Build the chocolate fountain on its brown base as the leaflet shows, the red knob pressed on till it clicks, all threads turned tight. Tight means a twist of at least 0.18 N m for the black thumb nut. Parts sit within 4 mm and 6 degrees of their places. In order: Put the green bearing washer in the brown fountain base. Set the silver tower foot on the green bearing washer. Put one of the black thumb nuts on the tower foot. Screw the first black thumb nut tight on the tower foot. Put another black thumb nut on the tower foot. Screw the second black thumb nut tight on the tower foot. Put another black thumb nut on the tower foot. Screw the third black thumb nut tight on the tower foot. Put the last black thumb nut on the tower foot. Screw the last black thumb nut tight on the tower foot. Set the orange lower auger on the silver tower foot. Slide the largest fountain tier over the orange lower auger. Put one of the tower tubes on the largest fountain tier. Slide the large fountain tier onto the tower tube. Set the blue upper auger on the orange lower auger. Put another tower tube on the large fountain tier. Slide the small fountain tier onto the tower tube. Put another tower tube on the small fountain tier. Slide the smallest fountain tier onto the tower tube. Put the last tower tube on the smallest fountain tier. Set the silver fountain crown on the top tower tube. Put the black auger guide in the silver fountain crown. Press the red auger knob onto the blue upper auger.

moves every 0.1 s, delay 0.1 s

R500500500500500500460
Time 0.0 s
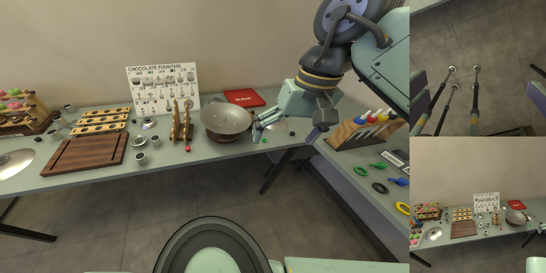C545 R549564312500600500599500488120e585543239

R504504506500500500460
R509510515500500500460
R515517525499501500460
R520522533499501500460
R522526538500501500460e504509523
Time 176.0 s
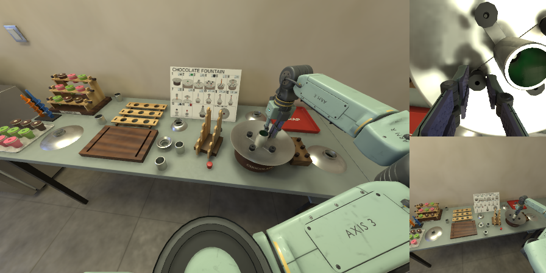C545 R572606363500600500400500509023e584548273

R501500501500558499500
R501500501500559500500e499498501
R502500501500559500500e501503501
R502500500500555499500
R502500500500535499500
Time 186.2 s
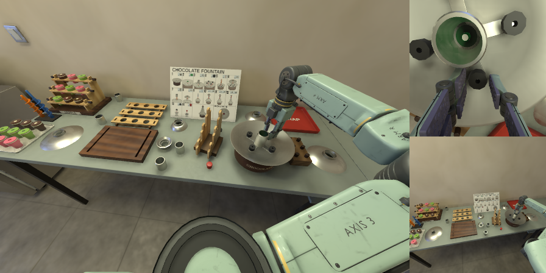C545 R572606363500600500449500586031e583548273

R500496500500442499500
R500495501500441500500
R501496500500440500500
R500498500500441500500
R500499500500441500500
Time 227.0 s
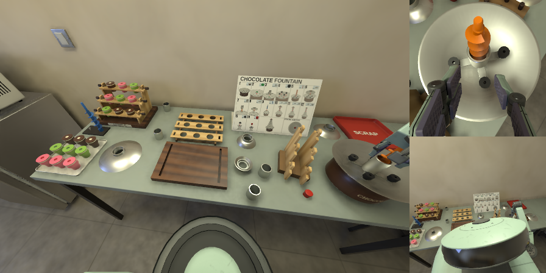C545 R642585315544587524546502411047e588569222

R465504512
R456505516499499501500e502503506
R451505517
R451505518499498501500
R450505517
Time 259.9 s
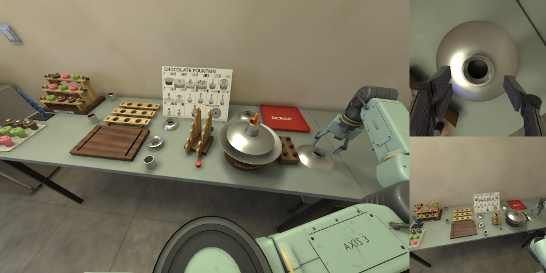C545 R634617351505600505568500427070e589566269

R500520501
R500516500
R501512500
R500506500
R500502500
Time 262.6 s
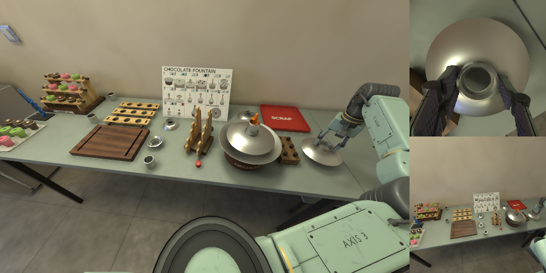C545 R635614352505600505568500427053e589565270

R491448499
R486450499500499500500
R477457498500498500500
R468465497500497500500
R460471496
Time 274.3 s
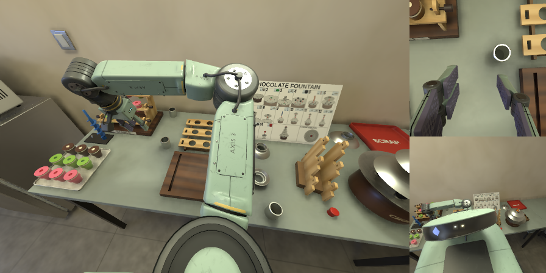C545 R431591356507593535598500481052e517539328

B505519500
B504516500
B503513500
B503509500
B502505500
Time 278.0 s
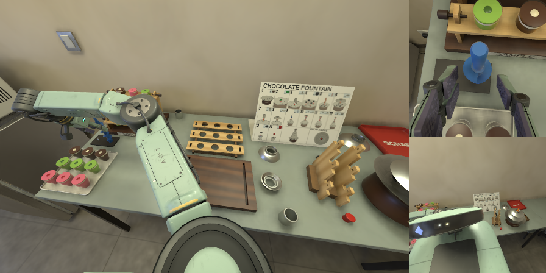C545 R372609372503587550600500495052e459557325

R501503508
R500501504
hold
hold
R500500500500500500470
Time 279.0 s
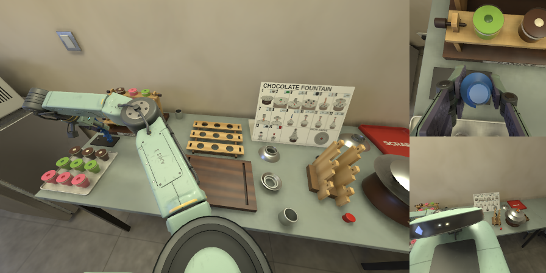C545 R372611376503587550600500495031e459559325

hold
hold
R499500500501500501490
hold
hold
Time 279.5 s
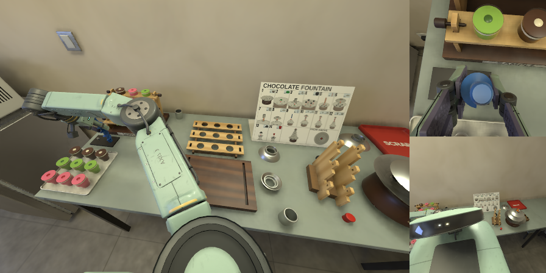C545 R372611376503586550600500495029e459559325

hold
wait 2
R500490500
R500481500
R504480499500501500500
R510486498500503500500
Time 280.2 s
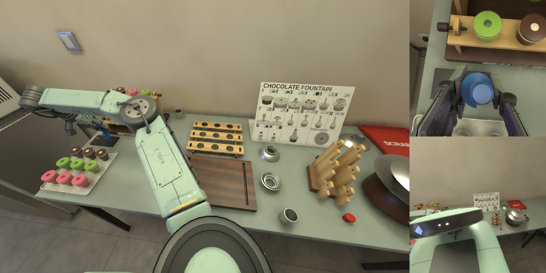C545 R372608376502586550600500495029e459557324

R522488496499505500500
R534489494499506500500
R544488492500506500500e540488513
R549489490500506500500e544488512
R551489490499507499500e545486508
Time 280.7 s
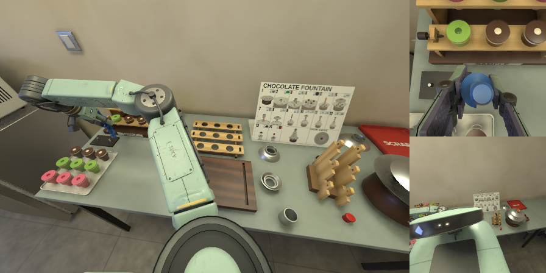C545 R383601374505586550599501488029e472551328

R551489490499507499500e544486505
R551490490500506499500e544488503
R551490490500506499500
R551489492501507499500
R551488494501508499500
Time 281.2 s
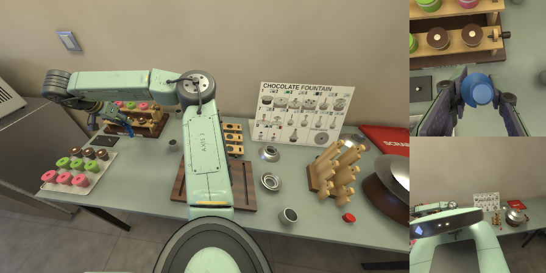C545 R414594368511586550597501477029e497543331

R552488497500508499500
R551488500499507499500
R548489501498506500500
R544490501498505500500
R535492502
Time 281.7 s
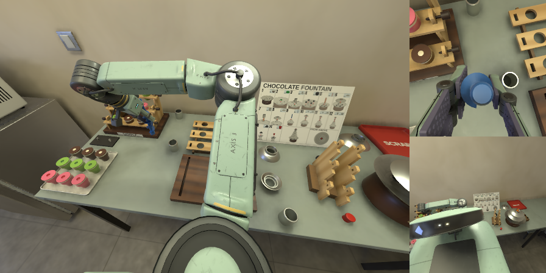C545 R441588366518586548594501465029e520538327

R523495501499502500500
R511498500
R503500500
hold
hold
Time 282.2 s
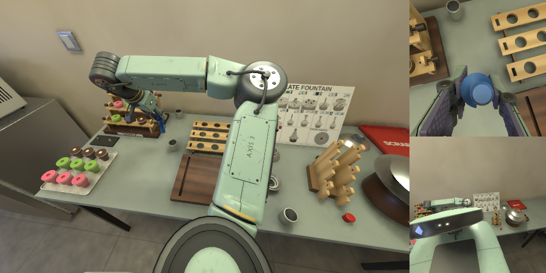C545 R452585367519586547592501462029e529537323

hold
B497496500
B492490500
B485483500
R501498499 B479476501
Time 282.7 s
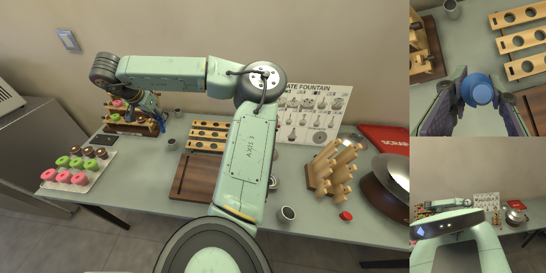C545 R452586367519586546592500461029e528537324

B475471501
B471466501
B468462501
B467460501
B467461501
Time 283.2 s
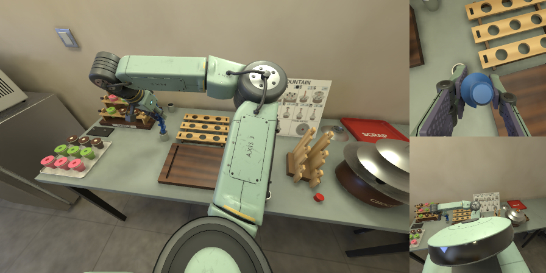C545 R452585367519586547592500461029e527537326

B467461501
B469463501
B471466501
B475471500
B480476500
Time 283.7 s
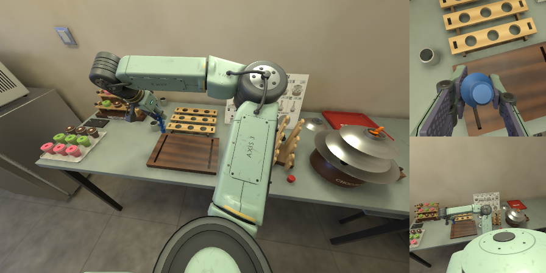C545 R452585367519586547592501462029e529537324

B485482500
B491490501
hold
hold
hold
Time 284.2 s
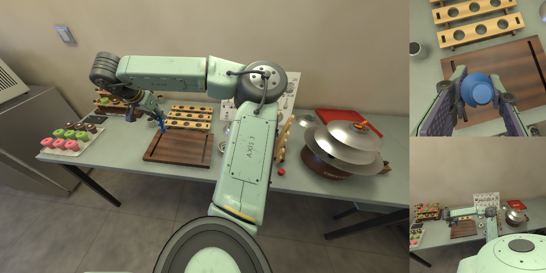C545 R452585367519586547592500462029e529537324

hold
hold
hold
R502500500
R512497499500501500500
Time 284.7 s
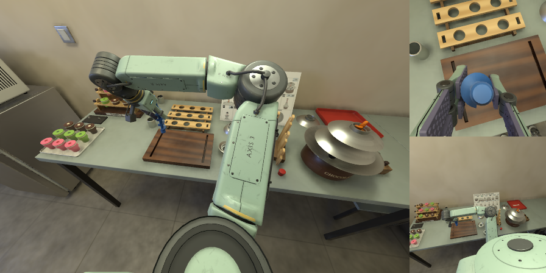C545 R452585367519586547592500461029e529537323

R524494497500502500500
R537491495500503500500
R545490494499504500500
R550490494499505499500
R552490495500506499500
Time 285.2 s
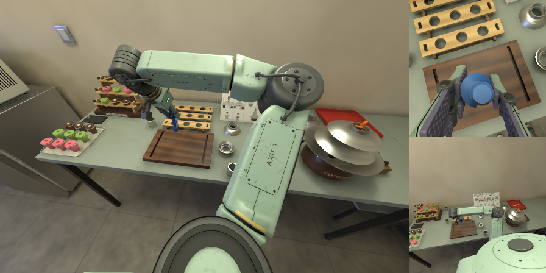C545 R469581365521587545590501457029e542536317

R553489494500506500500
R552489494499506500500e535506473
R553489494499507499500
R552490494500507499500
R552489494500507499500
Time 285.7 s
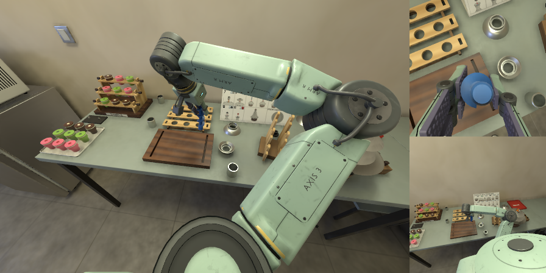C545 R496576362526587543585500448029e562537301

R552489494500507499500
R552489494500507500500
R553489494500506500500
R552489494500506500500e518509471
R552490494500507499500e516510473
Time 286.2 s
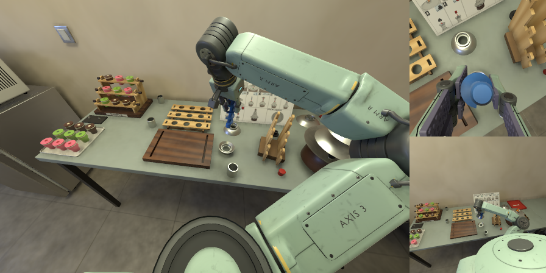C545 R527570359531587539578501437029e576541283

R553489494500507499500
R553489494500506499500
R552489494500506500500
R553489494500507500500e505496471
R551489494500506499500e501488470
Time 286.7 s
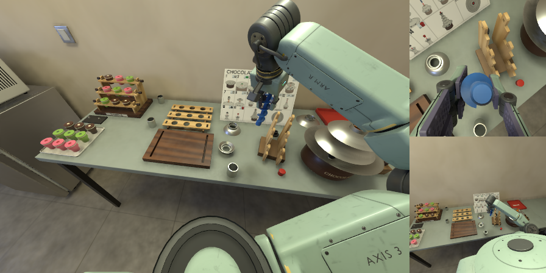C545 R556564355535587535570501428029e584545268

R551488494500506499500
R552489494500507500500
R553490494500507500500
R552489494500506499500
R552488494500506499500
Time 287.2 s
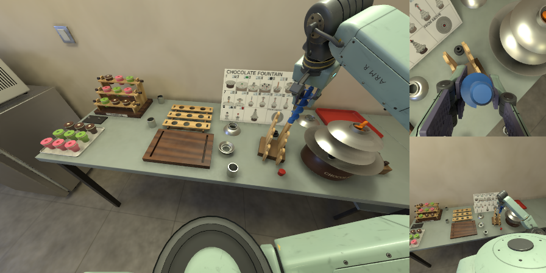C545 R585558352539587530560500420029e585543256

R551489494500506499500
R552489494500507499500
R552489494501506499500
R551489495501505499500
R549490495500505499500
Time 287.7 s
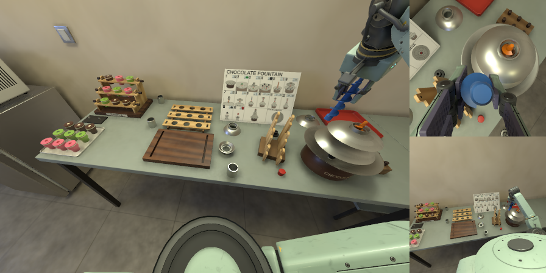C545 R614552349542587525551500414029e585542254

R544490495500504499500e500503512
R534492496500503499500e501505512
R523495498500502499500
R512497500
hold
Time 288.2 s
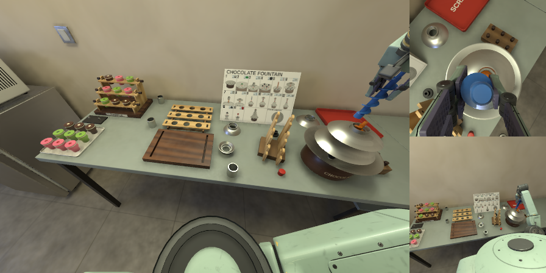C545 R633548347544587522546500411029e584542259

hold
hold
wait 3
R499500501
hold
hold
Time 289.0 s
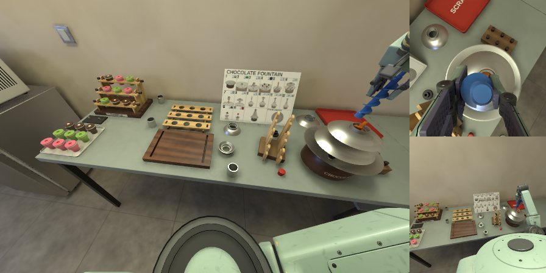C545 R633548347545587523546500411029e584542259

hold
R505502498
R510503496
R512503496499500500500
R511503496
R510503496
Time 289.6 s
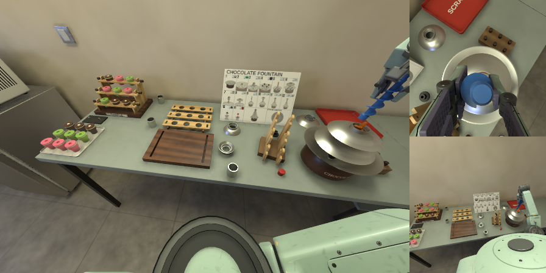C545 R637549346544587522546499411029e584542259

R510503496499500499500
R506503498
R502503499
R500504500
R500505500
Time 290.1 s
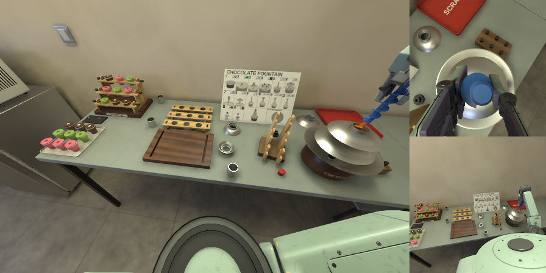C545 R640551345545587521546498411029e585543259

R500506500
R500506500
R500506500
R500506500
R500503500500500501500
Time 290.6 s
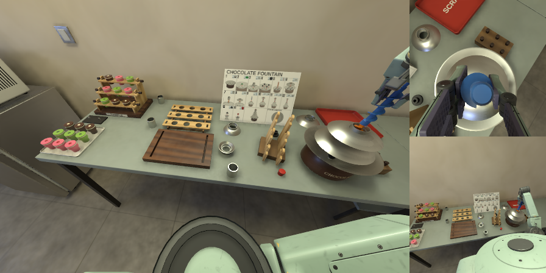C545 R640554345545587521546498411029e586545258

R500501500
hold
hold
R500501500500500500515
hold
hold
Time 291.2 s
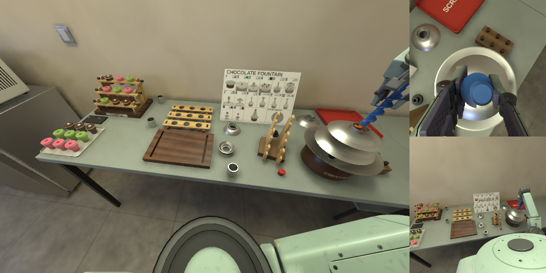C545 R640554345545587521546498411031e586545258

hold
hold
hold
R496499498
R489495494
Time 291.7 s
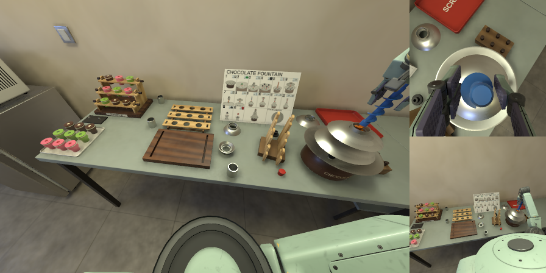C545 R640555345545587521546498411045e586545258

R480491490
R473489486
R474490486
R478491488
R485494493
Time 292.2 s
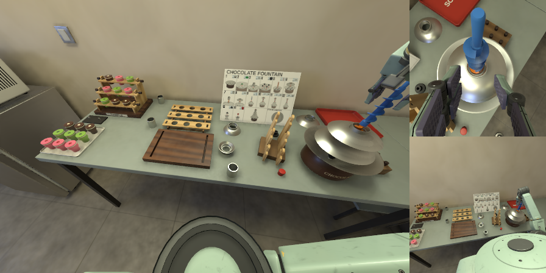C545 R629550338545587521546498411045e585543250

R493497497
hold
hold
R492507507501503502515
R483514514501507503500
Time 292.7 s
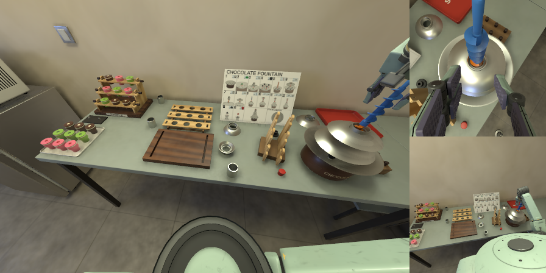C545 R625549337545587521545498411045e585542248

R474520520500511504500e501505521
R469524522499515505500
R466527521498517505500
R466526518499518505500
R466525513500519505500e495494519
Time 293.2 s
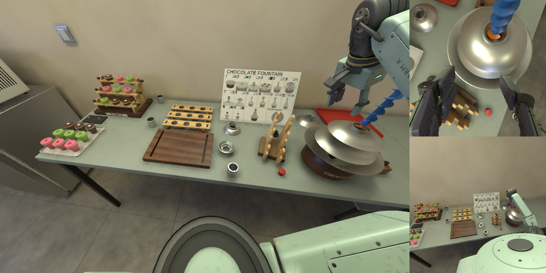C545 R610561348542591509521500402060e585544259

R465526510500519504500e494493516
R465525505500518503500
R464526503500518503500e496497512
R464527500500519502500e495493509
R462527497500519502500e497498510
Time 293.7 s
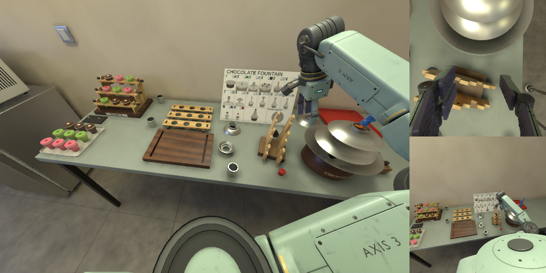C545 R590575351537593495486500401060e582542268

R462527495500519501500
R462527494500519501500
R461527493500519500500
R461527491500519499500
R462525490499519499500
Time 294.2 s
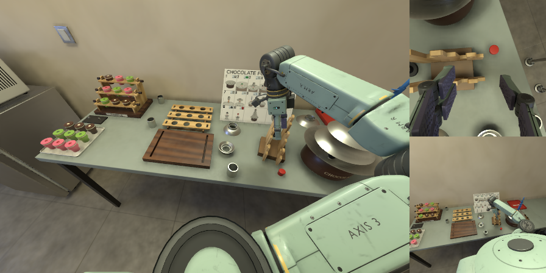C545 R569591348533593483452501412060e581543274

R463524490499519499500
R465523491499519499500
R467522491498519499500
R469520491497519499500
R471517491497519498500
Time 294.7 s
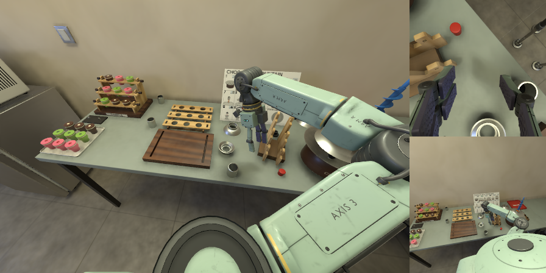C545 R552602343528591471427501432060e579546282

R474514492497518498500
R476512493496518498500
R479510494495519498500
R482508495495518498500
R482506495495518499500
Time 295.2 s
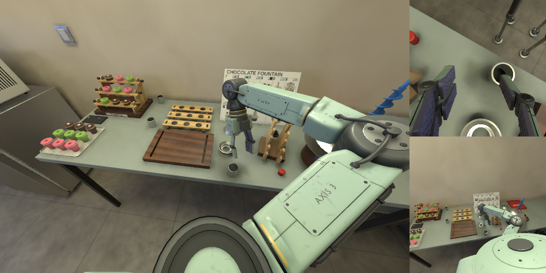C545 R537610338518587454407501464060e576548291

R484504496495517499500
R486502497495516499500
R488501498495513500500
R493500498497507500500
R498500499499502500500
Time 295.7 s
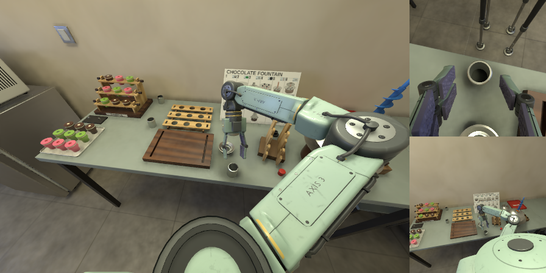C545 R529612337506582443400500490060e573549295

hold
hold
hold
R501511496
R501522492501500501500
R501527490
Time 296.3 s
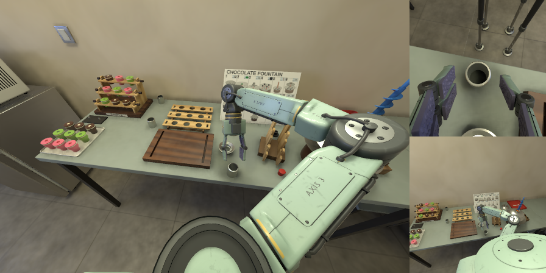C545 R529615335505582443400500492060e574550295

R501527490
R501523491
R500515494
R500508497
hold
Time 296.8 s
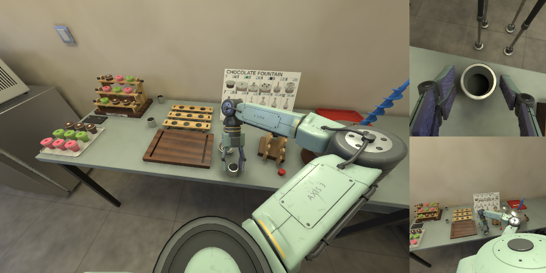C545 R529626331504582443400500492060e577556293

hold
R500499500500500500475
hold
R500500500
hold
hold
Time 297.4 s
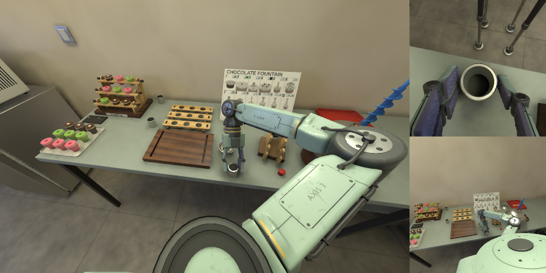C545 R530627331504582443400500492048e577556293

hold
hold
hold
hold
hold
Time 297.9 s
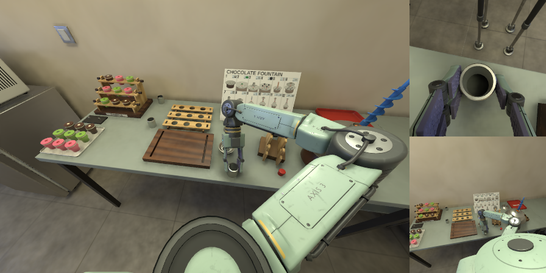C545 R530627331504582443400500492043e577556293

R500489500
R500480500500499500500
R502480501502494500500
R504485502504488500500
R506486503505485501500
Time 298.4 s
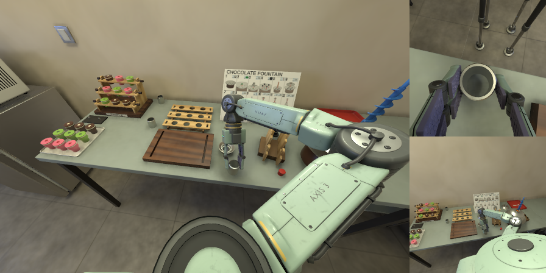C545 R530620331506583445401500488043e577553292

R508485504506483502500
R511485505506482502500
R512485506506482502500
R513484506506483502500
R514483507505483503500
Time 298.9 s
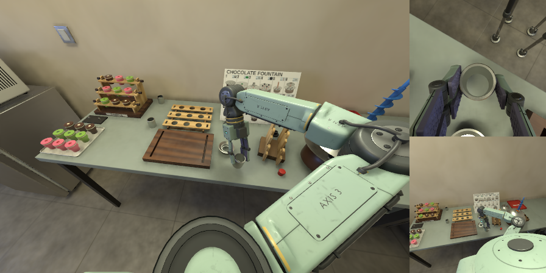C545 R534613333518588457408500461043e578548287

R516482507504482503500
R520481508504482503500
R527477508503482503500
R533473508502482502500
R539470508502482501500e500481476
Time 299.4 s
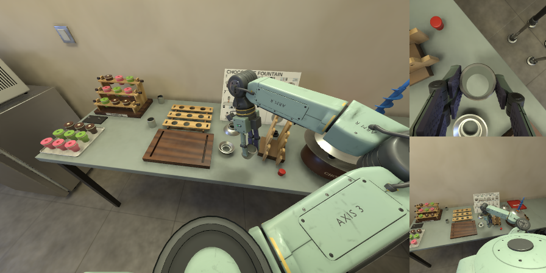C545 R543603337524593472426499433043e581546279

R541469506501483500500e498479476
R542468505500483499500e499487480
R544468505499483498500
R544468504498483497500
R544468503498483495500
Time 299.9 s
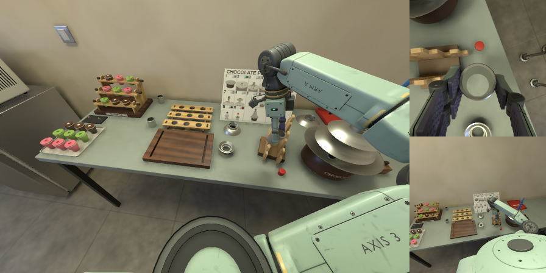C545 R568584341531594484455500411043e581539267

R541470503498483494500e501498492
R539472503498482493500e504505493
R534476504499481494500e504504491
R531478505500481495500e503502490
R530473505500484496500e502501493
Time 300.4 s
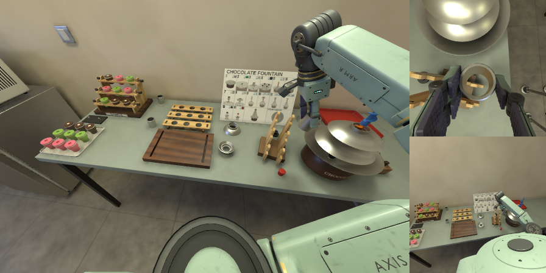C545 R590569343544590494487500401043e582539262

R531466503500487496500e501501497
R534461501500489496500e499498500
R535460500500492496500e497496503
R535459499500494496500e496495507
R535458499501495495500e496496510
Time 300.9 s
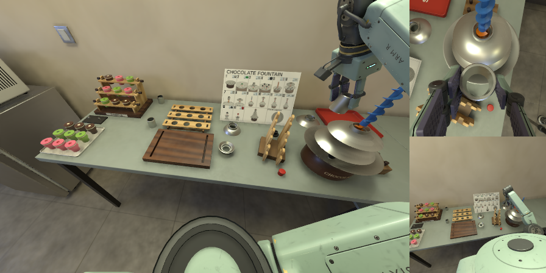C545 R608550344549587505510500401043e582538261

R535458499501495495500e493491511
R534459499500496496500e490488514
R533461499500497496500e487486516
R529465499501497496500e487486517
R523471499e487488515
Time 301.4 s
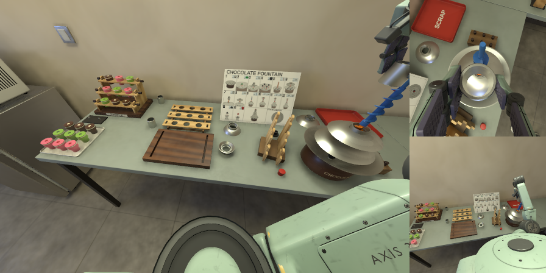C545 R627528344553584510518500402043e577533269

R516479500501499497500
R508490501500499498500
R502497501
hold
hold
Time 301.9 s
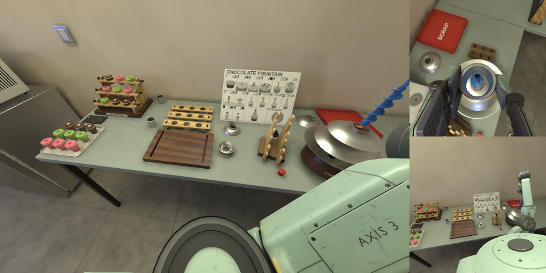C545 R634519343556582512521500402043e573528274

R507502502
R514505503
R511511503
R505518502
R501524500
